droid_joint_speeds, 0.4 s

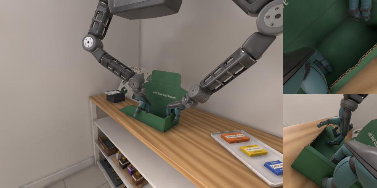R joints -4 54 -84 93 49 7 -48, 56 -167 826, 8 11 -99, 12 99 12, 5, tips 16 31 124, 23 52 125, 6 52 125, -10 43 53. L joints -24 19 -66 87 -34 -53 67, 23 15 806, -33 9 -94, -90 28 34, 68, tips 16 3 124, 21 -78 124, 7 -81 124, -10 -41 65. Torso joints 721. Base. Camera -619 -440 1185, 78 56 -29, 59 -81 3

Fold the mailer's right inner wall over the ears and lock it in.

[0.04, 0.06, -0.06, 0.08, -0.08, 0.10, 0.04, 1.00, 0.005, 0.044, -0.020, -0.005, -0.024, -0.011, -0.002, -0.020, -0.012, 0.000, -0.001, 0.003, 0.00, 0.00, 0.00, 0.00, 0.00, 0.00, 0.00, 0.24, 0.000, 0.000, 0.000, 0.000, 0.000, 0.000, 0.000, 0.000, 0.000, 0.000, 0.000, 0.000, 0.000, 0.000, 0.000, 0.000]
